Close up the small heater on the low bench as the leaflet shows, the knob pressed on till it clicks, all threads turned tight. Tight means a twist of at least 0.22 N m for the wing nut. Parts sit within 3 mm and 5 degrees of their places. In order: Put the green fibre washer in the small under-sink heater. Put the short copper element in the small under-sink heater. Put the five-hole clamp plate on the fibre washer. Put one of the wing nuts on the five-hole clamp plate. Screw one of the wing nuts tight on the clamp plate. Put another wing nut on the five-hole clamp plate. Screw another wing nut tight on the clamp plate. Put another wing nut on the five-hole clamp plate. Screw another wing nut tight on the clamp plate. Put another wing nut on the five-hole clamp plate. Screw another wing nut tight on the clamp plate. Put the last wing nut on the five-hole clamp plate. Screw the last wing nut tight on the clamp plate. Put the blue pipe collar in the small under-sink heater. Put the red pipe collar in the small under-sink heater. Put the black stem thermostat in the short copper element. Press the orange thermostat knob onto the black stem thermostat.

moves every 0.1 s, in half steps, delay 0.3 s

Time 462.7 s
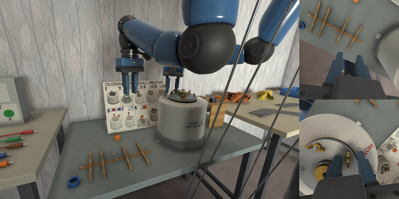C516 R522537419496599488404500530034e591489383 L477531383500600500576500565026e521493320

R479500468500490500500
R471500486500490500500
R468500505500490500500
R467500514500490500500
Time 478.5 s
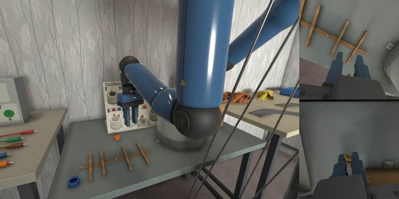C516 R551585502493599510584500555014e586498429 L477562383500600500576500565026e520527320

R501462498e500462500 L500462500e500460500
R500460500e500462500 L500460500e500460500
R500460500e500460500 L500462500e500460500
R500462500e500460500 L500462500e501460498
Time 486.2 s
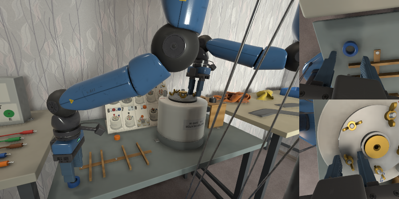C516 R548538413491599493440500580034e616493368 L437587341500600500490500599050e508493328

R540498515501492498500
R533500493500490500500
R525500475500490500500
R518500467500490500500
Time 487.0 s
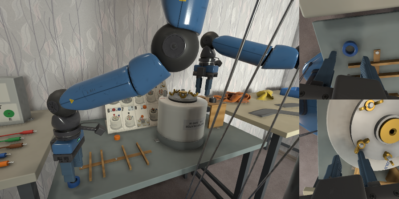C516 R558536411499600500432499574035e621493364 L437587341500600500490500599050e508493328

R466500500498490499500
R460500531500490500500
R479498543499490502500
R510498544499490502500
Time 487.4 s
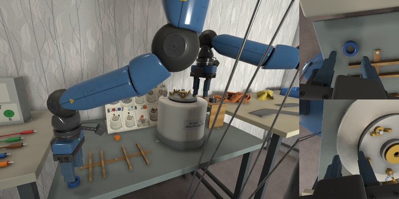C516 R551536403500600500426500568034e619493366 L437587341500600500490500599050e508493328

R532500542502490501500
R538500543502492501500
R538500527500492500500
R534500500501490498500
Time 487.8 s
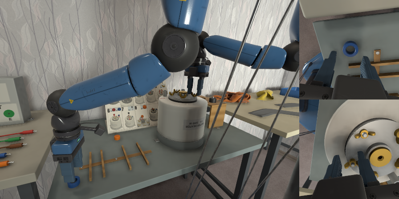C516 R549536412500600500421500562035e615493369 L437587341500600500490500599050e508493328

R530500482501490498500
R526500473500490500500
R508500461500490500500
R483500447500490500500
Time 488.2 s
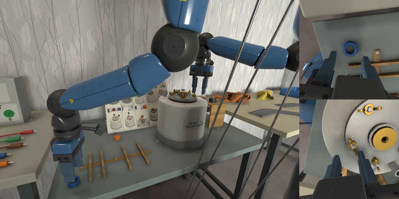C516 R556536416500600500418500557035e617493367 L437587341500600500490500599050e508493328

R470500451500490500500
R470500463498490499500
R466500491498490499500
R455500519500490500500
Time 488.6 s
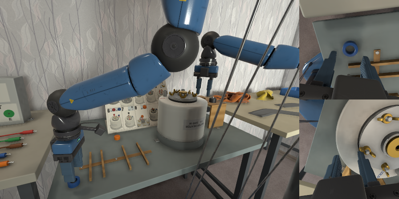C516 R556536407500600501413499550035e622492364 L437587341500600500490500599050e508493328

R468498537499490502500
R497498546499490502500
R519500549500490500500
R524500552502492501500
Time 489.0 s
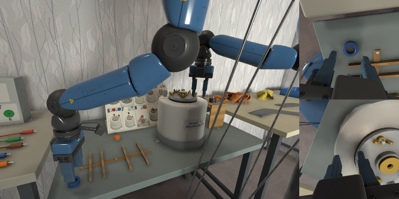C516 R550537406500600501410500544034e618493367 L437587341500600501490499599050e508493328

R528500536502492501500
R534500509500490500500
R534500491501490498500
R531500481501490498500
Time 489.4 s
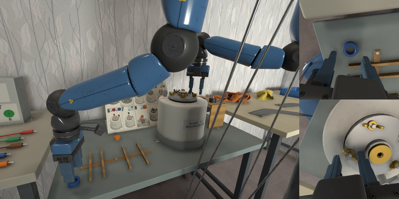C516 R551536416500600500407500537035e614493369 L437587341500600500490500599050e508493328

R517500464500490500500
R497500446500490500500
R485500444500490500500
R481498455498490499500
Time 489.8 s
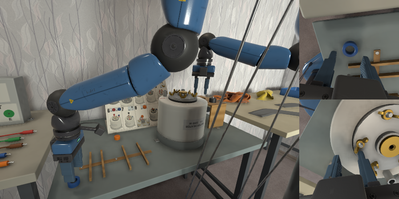C516 R558536416500600500405500530035e618493366 L437587341500600500490500599050e508493328

R470498484498490499500
R452500508500490500500
R460500528500490500500
R485500544500490500479
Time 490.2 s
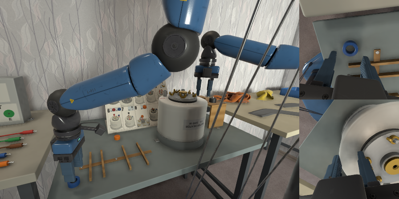C516 R555536405500600500402500522034e621493365 L437587341500600500490500599050e508493328

R506500547
R512498536
R506498515
R493500492500500500500
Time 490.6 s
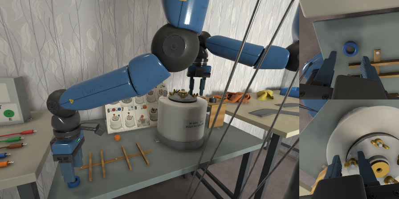C516 R549537411501600500401501515035e615493368 L437587341500600500490500599050e508493328

R490500485
hold
R499500497
hold
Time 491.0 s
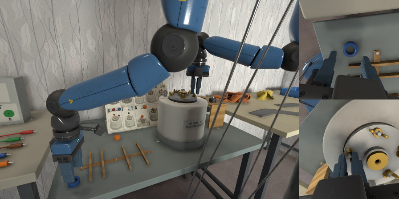C516 R549536414500600500401500514013e614493369 L437587341500600500490500599050e508493328

hold
R500498500500510500500
R500498500500524500500
R500500500500542500500
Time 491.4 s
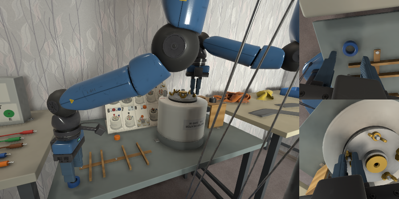C516 R549537413500600500401500514013e614493369 L437587341500600500490500599050e508493328

R500500500500558500500
R500500500500564500500
R500500500500566500500
R500500500500568500500
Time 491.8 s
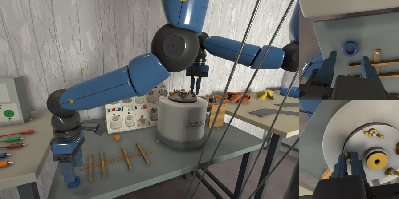C516 R549536413500600500405500532013e614493369 L437587341500600500490500599050e508493328

R500500500500568500500
R500500500500566500500
R500500500500562500500
R500500500500558500500
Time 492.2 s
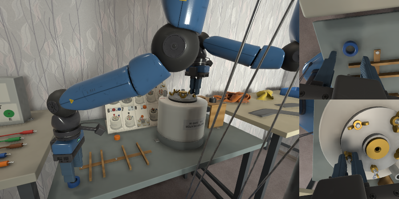C516 R549536413500600500433500574014e614493369 L437587341500600500490500599050e508493328

R500500500500554500500
R500500500500542500500
R500500500500528500500
R500500500500496500500
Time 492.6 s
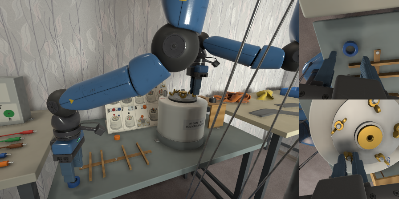C516 R549536413500600500474500597016e614493369 L437587341500600500490500599050e508493328

hold
hold
hold
hold
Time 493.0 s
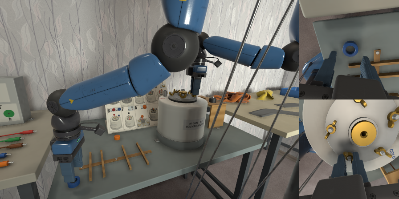C516 R549536413500600500487500599015e614493369 L437587341500600500490500599050e508493328

R500500500500516500500
R500500500500526500500
R500500500500518500500
hold
hold
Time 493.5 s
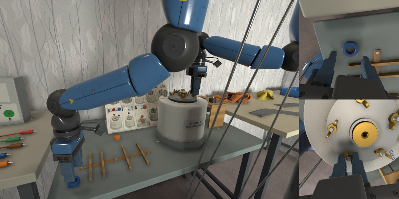C516 R549536413500600500494500600017e614493369 L437587341500600500490500599050e508493328

R500494500500488500510 L493520501
R500490500500472500500 L487540502
R500486500500468500500 L490544501
R500484500500470500500 L496538500500500500475
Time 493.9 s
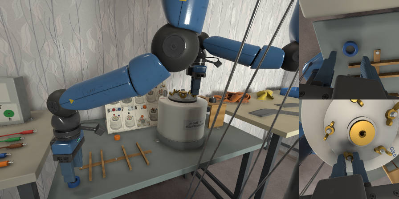C516 R549536413500600500497500600017e614493369 L437587341500600500490500599050e508493328

R501478498500482500500 L500522500
R501472498 L503506499
R502480501
hold
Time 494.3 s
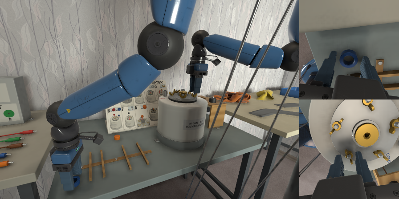C516 R549534413500600500472500596027e613493370 L435597341500600500490500599050e499491330

R500500500
hold
hold
hold
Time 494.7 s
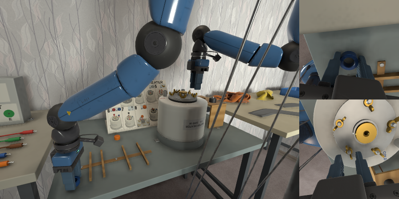C516 R549530413500600500472500596027e613493370 L436597341500600500490500599035e499491330

hold
R523500508500510500500 L501476503500502500500
R547500519500520500500 L509452509500508500500
R575500530500530500500 L536440531500526500500
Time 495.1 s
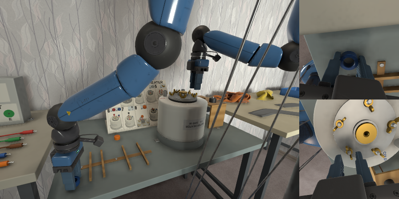C516 R549530413500600500472500596027e613493370 L435597341500600500490500599035e500491330

R597500539500540500500 L560434553500544500500
R609500543500546500500 L573432567500554500500
R610498544501548498500 L575432571500558500500
R607498542501546498500 L575434571501558498500
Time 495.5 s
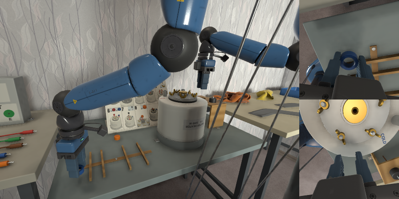C516 R561530418500600500490500599027e617493367 L440586346500600500504500600035e508493328

R599500540501542498500 L574434572501560498500
R576500532501532498500 L574436572501560498500
R550500521501522498500 L575436571501558498500
R526500510501512498500 L577434572499558497500
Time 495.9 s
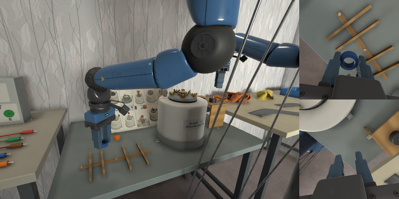C516 R585530428499600499525501597027e620492360 L457571362499600500546500589035e523493323

L577432572499560497500
L575434571501560498500
L575434571501558498500
L574434572501558498500
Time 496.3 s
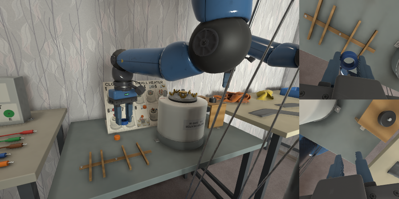C516 R595530431500600500539500592027e618492358 L475554379499600500583501556035e524492316

L576434573501560498500
L576436573498558499500
L578440574498554499500
L582452579501544498500
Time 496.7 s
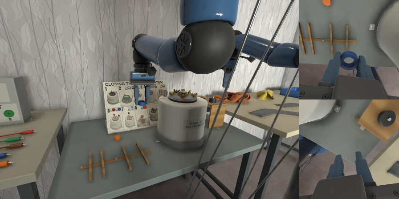C516 R594530431500600500539500592027e618492358 L489542393499600500598501520035e520492318

L586468584501532498500
L588486585499520497500
L590500586
L590506586500502500500
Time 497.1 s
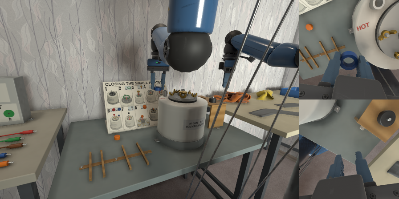C516 R594530431500600500539500592027e618492358 L509529412499600500598501481035e515492335

L590508586
L589510583
L583510577
L560512558
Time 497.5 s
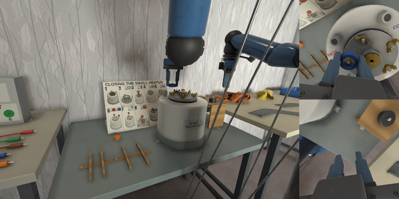C516 R594530431500600500539500592027e618492358 L529530431499600499597500478035e519489354

L535516535
R500498500 L516510516
L505502503
hold
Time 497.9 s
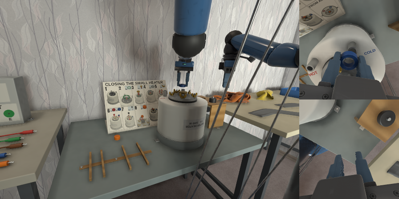C516 R595530432500600500539500592027e618492358 L542533444499600499597500478035e525483366

hold
R500500500
L502504501503502499500
L500510500
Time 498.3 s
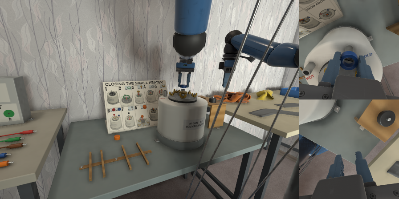C516 R595530432500600500539500592027e618492358 L542534444500600500597500478035e525483367

L500512500
L500510500
L500508500
L500510500
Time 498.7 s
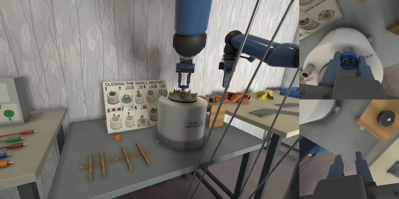C516 R595530432500600500539500592027e618492358 L543535444500600501597500477035e525484366

L501512498
L501510498
L500510500
L500512500
